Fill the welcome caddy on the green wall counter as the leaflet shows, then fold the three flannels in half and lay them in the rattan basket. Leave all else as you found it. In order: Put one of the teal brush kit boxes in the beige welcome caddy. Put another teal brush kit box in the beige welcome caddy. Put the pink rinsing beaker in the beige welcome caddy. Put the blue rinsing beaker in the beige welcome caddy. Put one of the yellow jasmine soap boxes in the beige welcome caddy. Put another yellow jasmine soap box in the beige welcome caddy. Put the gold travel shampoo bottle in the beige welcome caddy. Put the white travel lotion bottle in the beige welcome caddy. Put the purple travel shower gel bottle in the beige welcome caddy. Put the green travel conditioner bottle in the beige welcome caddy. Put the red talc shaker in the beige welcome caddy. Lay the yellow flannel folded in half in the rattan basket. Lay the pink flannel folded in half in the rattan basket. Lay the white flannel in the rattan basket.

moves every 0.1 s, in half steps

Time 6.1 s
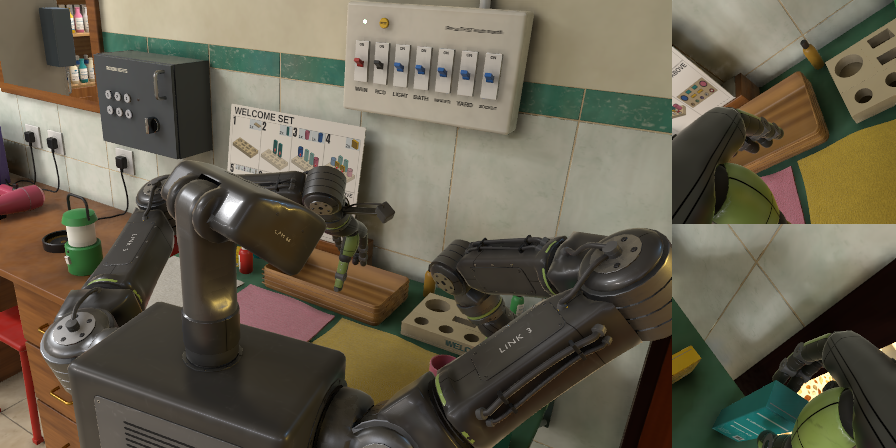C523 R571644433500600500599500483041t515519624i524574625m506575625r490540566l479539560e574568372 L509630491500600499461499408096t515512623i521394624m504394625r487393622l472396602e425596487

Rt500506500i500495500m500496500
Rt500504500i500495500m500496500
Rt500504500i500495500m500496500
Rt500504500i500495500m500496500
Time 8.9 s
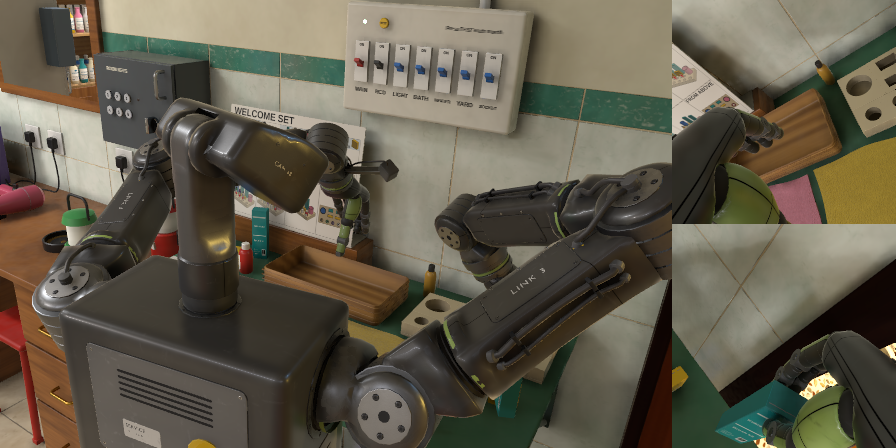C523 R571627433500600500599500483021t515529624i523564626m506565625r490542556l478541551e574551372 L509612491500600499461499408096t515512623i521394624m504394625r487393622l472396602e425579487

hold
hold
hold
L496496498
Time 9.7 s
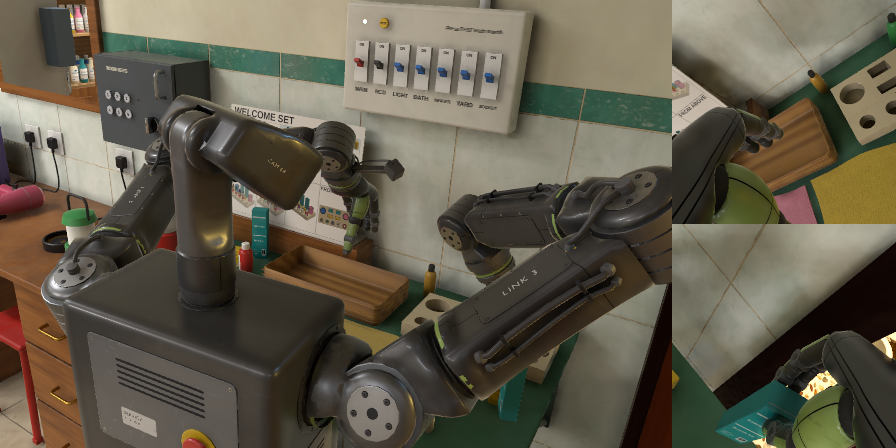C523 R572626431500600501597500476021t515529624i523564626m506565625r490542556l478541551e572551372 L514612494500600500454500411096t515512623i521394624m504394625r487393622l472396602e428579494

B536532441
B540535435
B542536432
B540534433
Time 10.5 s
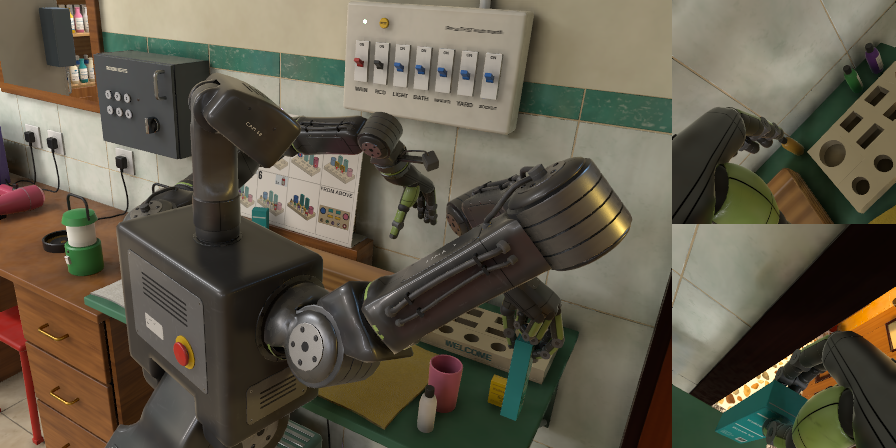C523 R574627432500600500583500445021t515529624i523564626m506565625r490542556l478541551e553551374 L540612510499600499427499431096t515512623i521394624m504394625r487393622l472396602e461579538

Rt504520494i499487496r500501500
hold
hold
hold
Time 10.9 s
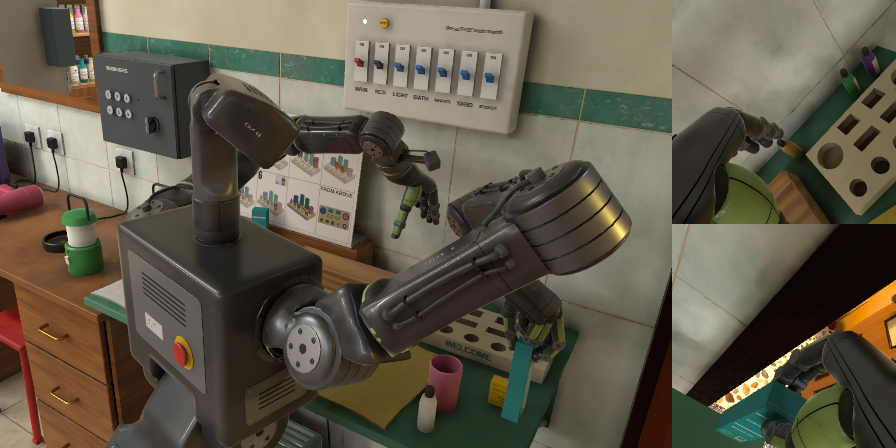C523 R574627430500600500583500444021t516529624i525564626m506565625r490543556l478541551e553551374 L540612508499600500427499432096t515512623i521394624m504394625r487393622l472396602e462578539

hold
hold
hold
hold
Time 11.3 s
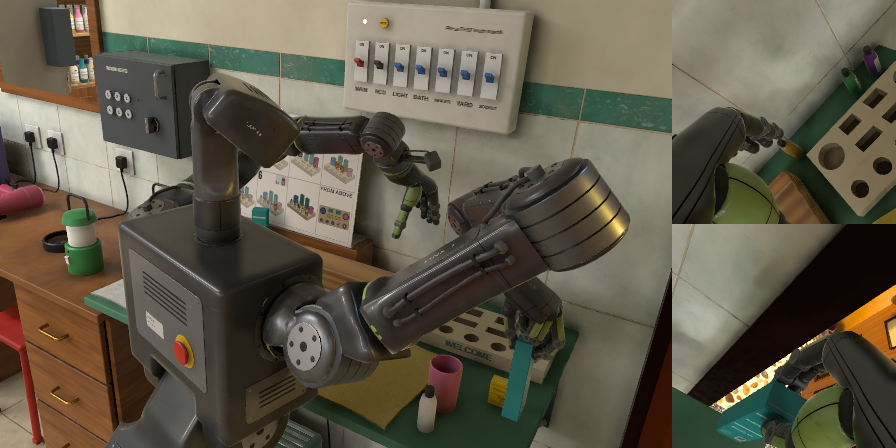C523 R575627431500600500583500445021t516529624i525564626m506565625r490543556l478541551e553551374 L541612510499600499427499432096t515512623i521394624m504394625r487393622l472396602e462579539

hold
hold
hold
Li501500500r500505501
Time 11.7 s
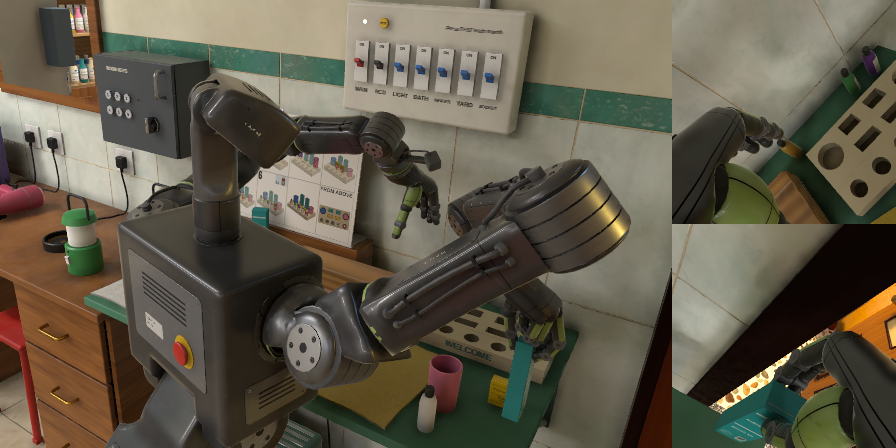C523 R575627431500600500583500445021t516529624i525564626m506565625r490543556l478541551e553551374 L541612509499600499427499432096t515512623i521394624m504394625r487393622l472396602e462579539

Lm501500500r500528499l501515506
Li502500500m502500500r501560477l505546502
Lr502558452l507563477
Lr505532448l506546454
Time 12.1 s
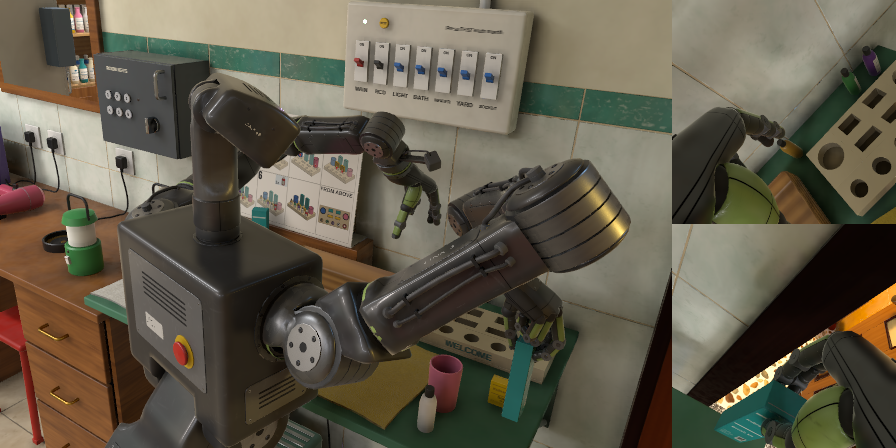C523 R575627431500600500583500445021t516529624i525564626m506565625r490543556l478541551e553551374 L541612509499600499427499432096t515512623i523395624m506394625r490459586l477455593e462579539

Lr502507469l503516460
Lr500500490l501501482
Lr500500498l500498495
R497498502500498500500 L492498506t500491501i501512501m500509500r500500498l501500496
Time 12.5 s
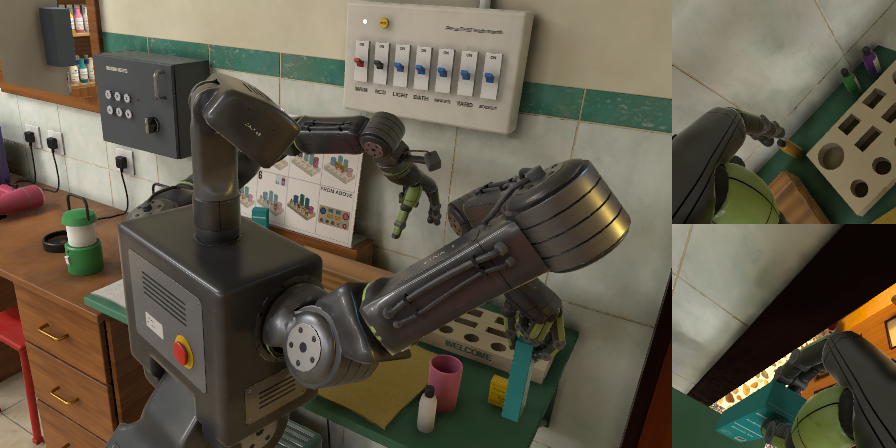C523 R575627431500600500583500445021t516529624i525564626m506565625r490543556l478541551e553551374 L541612509499600499427499432096t515512623i523395624m506394625r490460567l478461562e462579539

R495496503500492500500 L478500517500496500500t500488501i500515501m500512500
R493494504500484500500 L462500530500494500500t500486501i500513500m500512500r500500499
R493492504500478500500 L447500543500492500500t500488500i500511500m500512500
R492492506500474500500 L435500550500490500500t500487500i500512500m500512500
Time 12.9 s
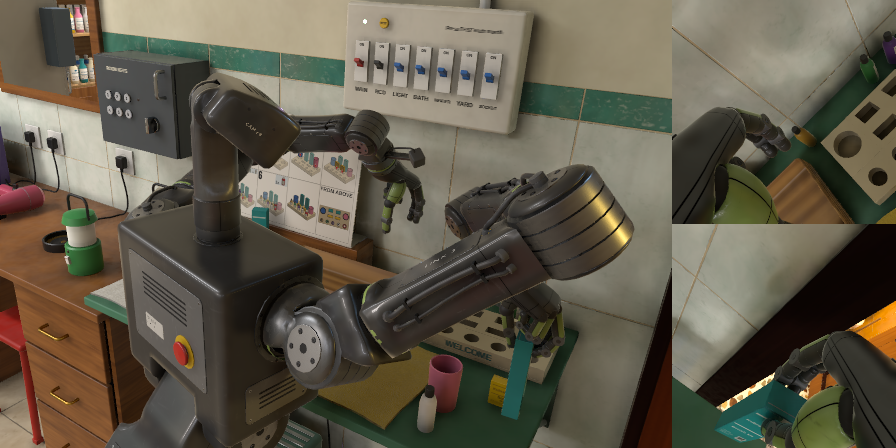C523 R574626432500600500590500456021t516529624i525564626m506565625r490543556l478541551e553552372 L532613517499600500431499428067t515495624i524414625m506411625r490460566l479461560e455580543

R493492507500474500500 L433500551500488500500t500488500i500511500m500512500
R493492507500474500500 L435500550500488500500t500495500i500505500m500505500
R493494507502474499500 L436500552500490500500t500497500i500502500m500505500e429508523
R493494507502472499500 L434502553500490500500t500497500m500504500e427508520
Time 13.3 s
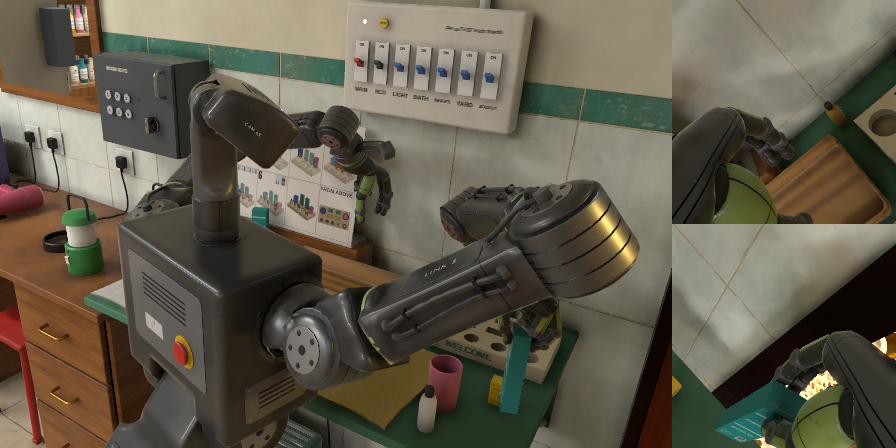C523 R573625434500600500597500475021t516529624i525564626m506565625r490543556l478541551e553554367 L518613528500600500437500423051t515486624i523422625m506420625r490460566l479461560e441582549

R492492506500472500500 L434500553500490500500t500494499i500504499m500504499l500500499e429512516
R492492506500474500500 L436500552500490500500t500499500i500501500m500501500l500499500e431514512
R494494506500474500500 L436500552500488500500t499500500l500499500e432516509
R494492506500474500500 L435500550500488500500t500501500l500500501e430516506
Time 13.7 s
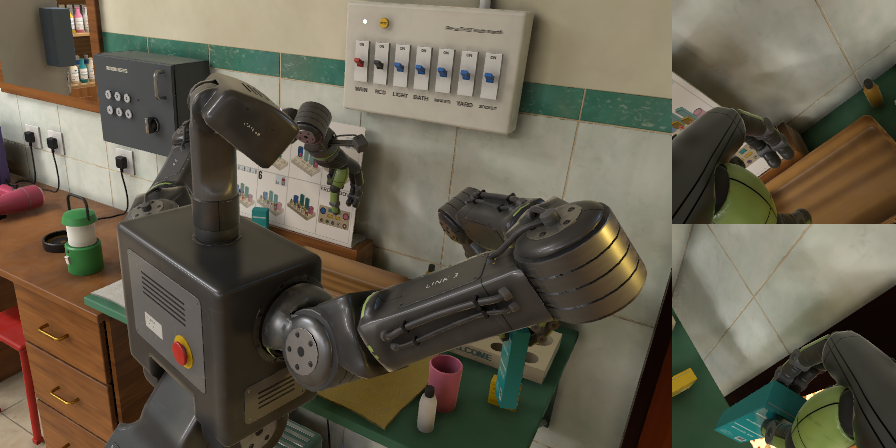C523 R572624435500600500600500496021t516529624i525564626m506565625r490543556l478541551e553557362 L504613540501600499444500417046t515484624i524423625m506422625r490460566l479460560e425585552

R494494506500474500500 L435502550501490502500e427516503
R494494506500472500500 L436500552501490502500
R492492506500472500500 L436500552500490500500
R492492506502474499500 L436502552500488500500
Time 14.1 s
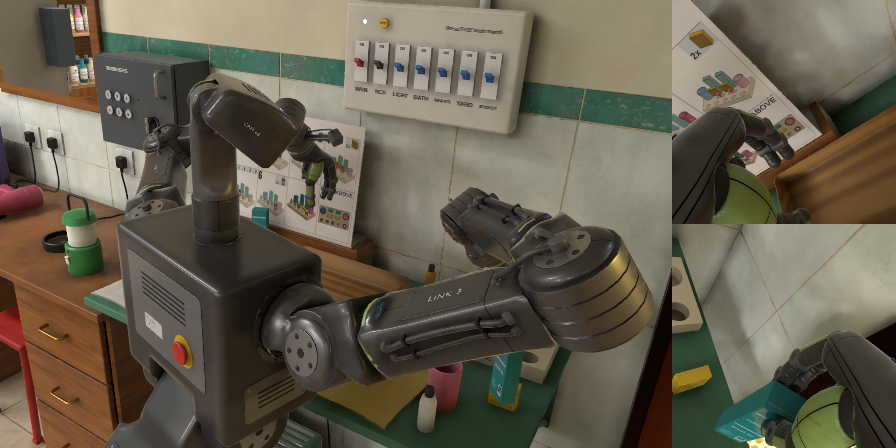C523 R571623437500600500599500516021t516529624i525564626m506565625r490543556l478541551e553562357 L490614552501600499450500413046t515484624i523423625m506422625r490460566l479461560e409589552

R493492504502474499500 L436502552500488500500
R494494506500472500500 L440502554501488502500
R494494506500474500500 L445506558501488502500
R494494506500474500500 L447510561500486500500
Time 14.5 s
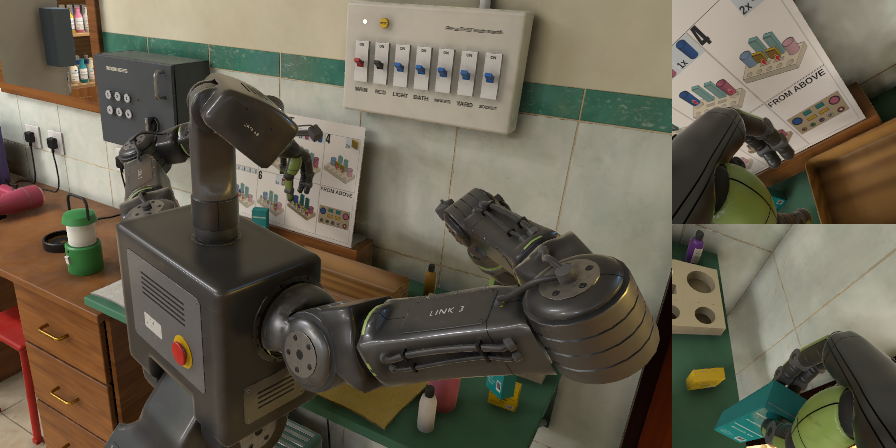C523 R569622438500600500593500536021t516529624i525564626m506565625r490543556l478541551e554567353 L478616564500600500458500409046t515484624i523423625m506422625r490460566l479461560e397594549

R494492506500472500500 L448510563500484500500
R494492506501472502500 L448510563500484500500
R496494505500474500500 L452512561502486499500
R494494506500474500500 L451512564503486501500
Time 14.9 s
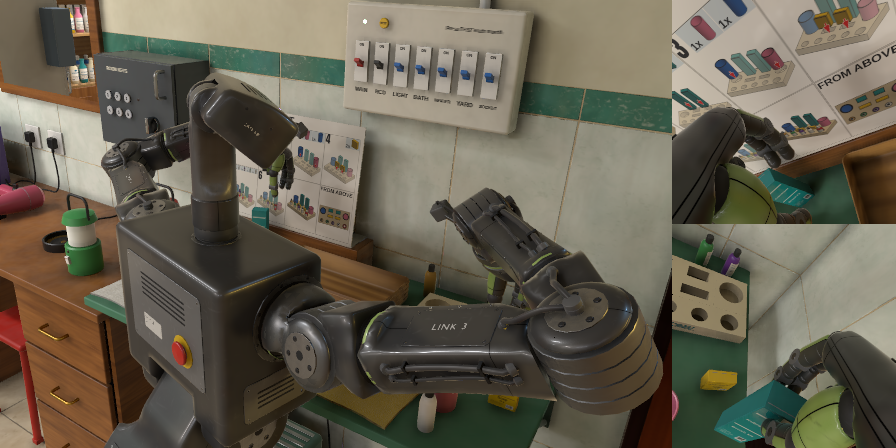C523 R568620440500600500584500554021t516529624i525564626m506565625r490543556l478541551e554572350 L467618578500600500469500405046t515484624i523423625m506422625r490460566l479461560e388598546

R493494504500474500500 L451512564501486502500
R494494506503474501500t502520494 L453512563500484500500
R496492505503472501500 L452514561500484500500
R496492505500472500500 L457518558502486499500
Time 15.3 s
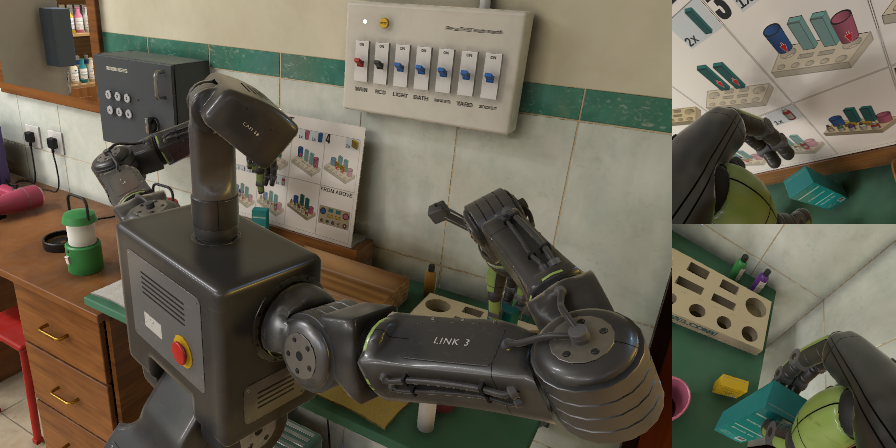C523 R567619441500600501571500571021t516529624i525564626m506565625r490543556l478541551e555577347 L456622592500600499480499402046t515484624i523423625m506422625r490460566l479461560e384600544

R494494506500474500500 L467534551503488501500
R494496506500476500500 L476544540501490502500
R498496504500480500500 L487542528500494500500
R498496501500488500500 L496530515
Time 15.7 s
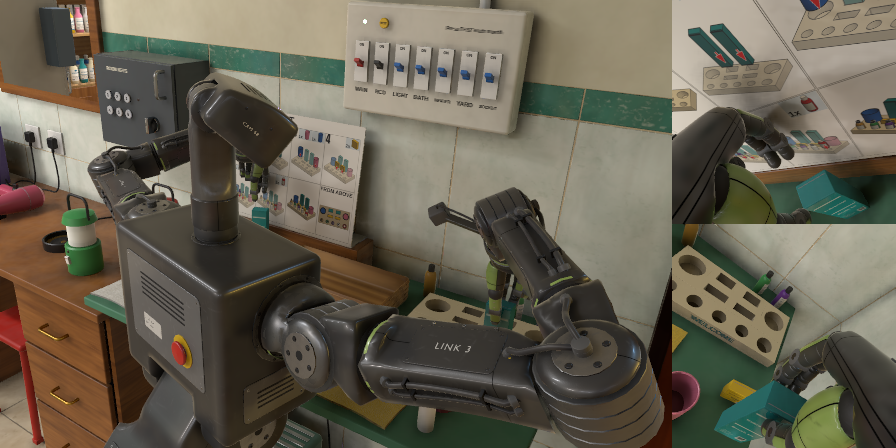C523 R567618443500600500558500581021t516529624i525564626m506565625r490543556l478541551e556580346 L452631600500600499486499401046t515484624i523423625m506422625r490460566l479461560e382602543

R499496498500494500500 L498514504
R499498498
hold
hold
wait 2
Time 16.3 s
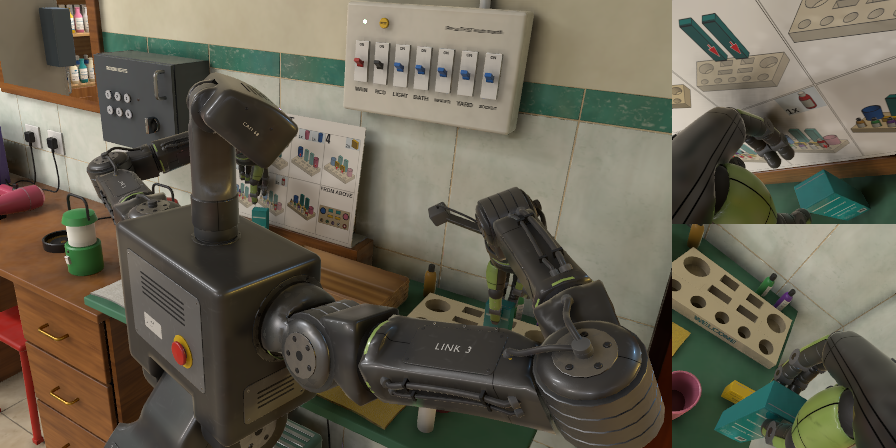C523 R566618443500600500557500582021t516529624i525564626m506565625r490543556l478541551e556580346 L452632601500600500486500401046t515484624i523423625m506422625r490460566l479461560e381602542

R502500496 L501496497
hold
hold
hold
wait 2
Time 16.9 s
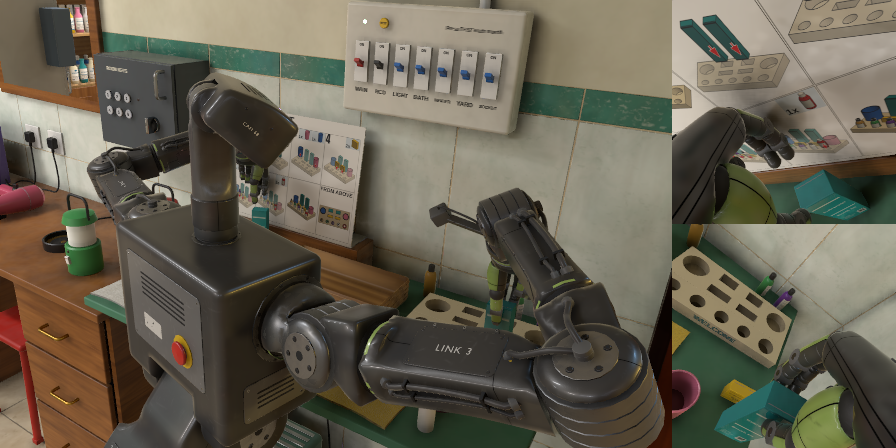C523 R567619442500600500557500582021t516529624i525564626m506565625r490543556l478541551e556580346 L452632601500600500486500401046t515484624i523423625m506422625r490460566l479461560e381602542

Re489482498
Re481466496 Le500492500
Re478462495 L499496498500498500500
Re474458498
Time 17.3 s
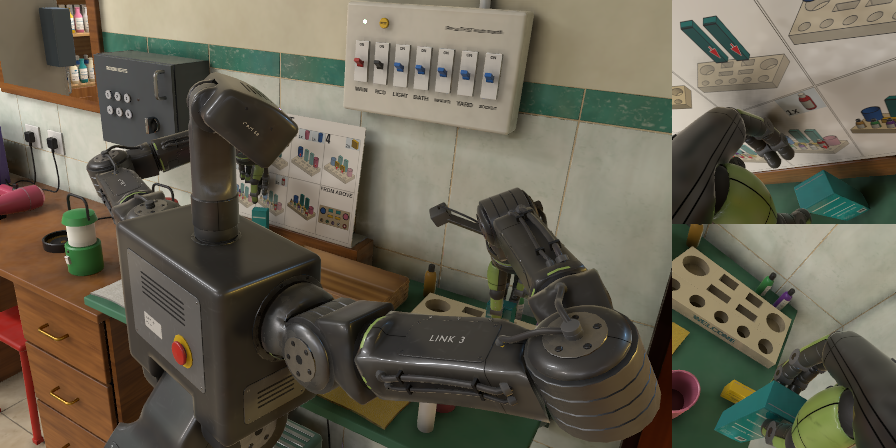C523 R567618442500600500557500582021t516529624i525564626m506565625r490543556l478541551e552575346 L452631601500600500487500401046t515484624i523423625m506422625r490460566l479461560e381601542

Ri497487495e471454500
R502502492500496500500e479478494
R508512483500490500500e497524481
R517522472501482502500e512570471
